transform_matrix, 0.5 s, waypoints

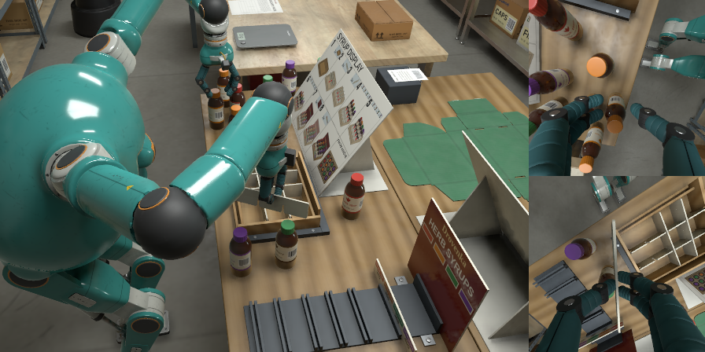R 429 -233 182, 3 5 -100, 47 88 6, 0, tips 0 -8 145, 12 7 146, -12 7 146. L 363 225 156, 0 0 -100, -98 -18 0, 37, tips 0 28 146, 12 -26 147, -12 -26 147. Base. Camera 291 -908 856, 13 73 -67, 99 -17 1
right matrix: -0.883 0.469 0.027 0.429 0.470 0.881 0.055 -0.233 0.002 0.061 -0.998 0.182; gripper: 0.000; thumb: 0.000 -0.008 0.145; index: 0.012 0.007 0.146; middle: -0.012 0.007 0.146
left matrix: 0.177 -0.984 0.001 0.363 -0.984 -0.177 0.000 0.225 0.000 -0.001 -1.000 0.156; gripper: 0.037; thumb: 0.000 0.028 0.146; index: 0.012 -0.026 0.147; middle: -0.012 -0.026 0.147
base: 0.000 0.000 0.000

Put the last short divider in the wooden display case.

right matrix: -1.000 0.002 0.003 0.460 0.002 0.996 0.087 -0.130 -0.003 0.087 -0.996 0.113; thumb: 0.000 0.002 0.140; index: 0.012 0.000 0.143; middle: -0.012 -0.001 0.143
left matrix: 0.177 -0.984 0.001 0.363 -0.984 -0.177 -0.001 0.225 0.001 -0.001 -1.000 0.156
